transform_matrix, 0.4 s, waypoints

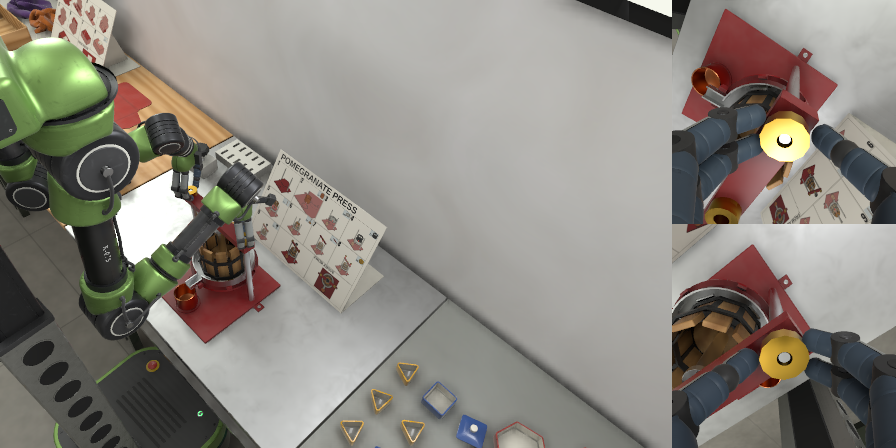R 375 -199 289, -5 -7 -100, -54 -84 9, 31, tips 0 -27 146, 12 21 147, -12 22 146. L 390 23 288, -8 -4 -100, 91 40 -9, 32, tips 0 28 146, 12 -21 147, -12 -21 147. Base. Camera -143 -861 1291, 53 39 -75, 65 -76 6
right matrix: 0.839 -0.542 -0.050 0.375 -0.544 -0.836 -0.073 -0.199 -0.002 0.089 -0.996 0.289; gripper: 0.031; thumb: 0.000 -0.027 0.146; index: 0.012 0.021 0.147; middle: -0.012 0.022 0.146
left matrix: -0.397 0.914 -0.081 0.390 0.918 0.396 -0.036 0.023 -0.001 -0.089 -0.996 0.288; gripper: 0.032; thumb: 0.000 0.028 0.146; index: 0.012 -0.021 0.147; middle: -0.012 -0.021 0.147
base: 0.000 0.000 0.000

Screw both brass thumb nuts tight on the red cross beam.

right matrix: 0.258 -0.962 -0.091 0.375 -0.966 -0.257 -0.022 -0.199 -0.002 0.094 -0.996 0.290; gripper: 0.007; thumb: 0.000 -0.014 0.141; index: 0.012 0.014 0.144; middle: -0.012 0.015 0.144
left matrix: 0.313 0.946 -0.081 0.390 0.950 -0.312 0.027 0.023 0.000 -0.085 -0.996 0.288; gripper: 0.038; thumb: 0.000 0.028 0.145; index: 0.012 -0.028 0.147; middle: -0.012 -0.028 0.146
